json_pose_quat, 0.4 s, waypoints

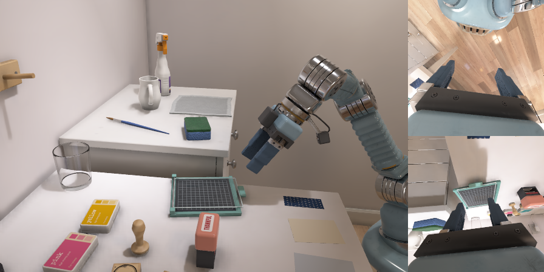R 612 -338 843, 47 -32 -82, 57 82 0, 54. L 309 32 906, 0 0 -100, 0 100 0, 94. Camera 1093 100 1179, -57 -72 -40, -79 61 2
{"right": {"position": [0.612, -0.338, 0.843], "rotation": [0.286, 0.283, 0.911, -0.089], "gripper": 0.054}, "left": {"position": [0.309, 0.032, 0.906], "rotation": [0.001, 0.000, -1.000, -0.001], "gripper": 0.094}}

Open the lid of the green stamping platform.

{"right": {"position": [0.628, -0.344, 0.777], "rotation": [0.366, 0.271, 0.883, -0.114]}}
